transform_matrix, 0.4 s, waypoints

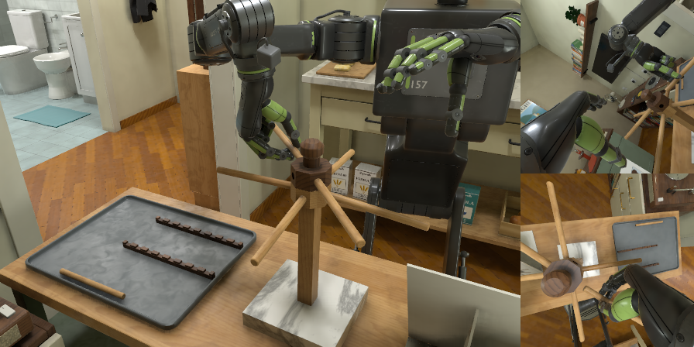R 437 -254 1110, -37 59 -71, 36 -62 -70, 8, tips 15 34 124, 24 57 126, 7 57 125, -10 42 57, -21 42 52. L 514 -57 1225, 55 -34 -76, -30 77 -56, 96, tips 15 12 123, 21 -106 124, 4 -106 125, -13 -107 122, -28 -104 102. Base. Camera 1123 -86 1430, -84 -27 -46, -30 96 -3
right matrix: 0.857 0.359 -0.371 0.437 0.516 -0.617 0.595 -0.254 -0.015 -0.701 -0.713 1.110; gripper: 0.008; thumb: 0.015 0.034 0.124; index: 0.024 0.057 0.126; middle: 0.007 0.057 0.125; ring: -0.010 0.042 0.057; little: -0.021 0.042 0.052
left matrix: -0.779 -0.298 0.552 0.514 -0.536 0.773 -0.339 -0.057 -0.325 -0.560 -0.762 1.225; gripper: 0.096; thumb: 0.015 0.012 0.123; index: 0.021 -0.106 0.124; middle: 0.004 -0.106 0.125; ring: -0.013 -0.107 0.122; little: -0.028 -0.104 0.102
base: 0.000 0.000 0.000

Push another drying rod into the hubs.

right matrix: 0.864 0.344 -0.368 0.443 0.503 -0.628 0.594 -0.251 -0.027 -0.698 -0.716 1.109; gripper: 0.000; thumb: 0.016 0.043 0.122; index: 0.023 0.053 0.124; middle: 0.006 0.053 0.123; ring: -0.010 0.043 0.057
left matrix: -0.779 -0.299 0.552 0.515 -0.537 0.773 -0.339 -0.057 -0.325 -0.560 -0.762 1.224
